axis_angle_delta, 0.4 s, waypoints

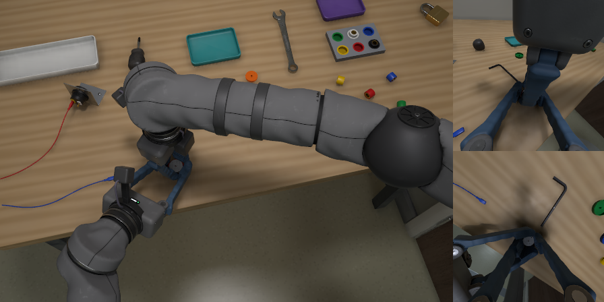R 670 0 22, 0 0 -100, 34 -94 0, 24. L 670 1 20, 30 -83 -47, -94 -34 0, 30. Camera 371 136 801, 30 -27 -92, -67 -74 0

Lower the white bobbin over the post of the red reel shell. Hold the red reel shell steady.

right position: 0.0 0.0 -0.2; gripper: 3.1
left gripper: 2.8
